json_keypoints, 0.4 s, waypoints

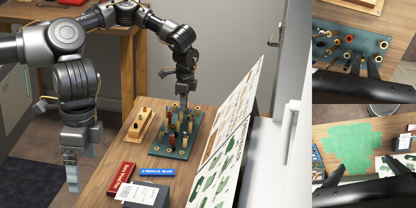R 459 -425 382, 0 0 -100, 0 100 0, 110. L 600 411 65, 0 -1 -100, 12 99 -1, 18. Base. Camera 726 -1231 1022, -12 86 -50, 99 14 1
{"right": {"points": [458.4, -424.8, 502.5, 458.6, -490.1, 382.6, 458.7, -360.1, 382.3]}, "left": {"points": [600.3, 412.1, 184.5, 602.2, 429.7, 64.3, 597.6, 392.3, 64.7]}, "base": [0.0, 0.0, 0.000]}

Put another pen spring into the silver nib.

{"right": {"points": [457.6, -424.6, 502.9, 457.8, -489.9, 383.0, 457.9, -359.9, 382.7]}, "left": {"points": [601.3, 411.9, 152.0, 604.1, 430.0, 32.0, 599.5, 392.6, 32.1]}}
